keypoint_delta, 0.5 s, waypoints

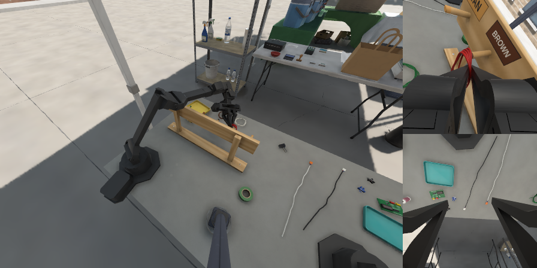R 622 340 135, -3 100 3, -90 -4 44, 66. L 144 491 448, 9 55 -83, -81 -44 -38, 2. Camera 663, 0 78 63, 100 0 0

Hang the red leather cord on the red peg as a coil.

R500500500 L469486564504514509499507505
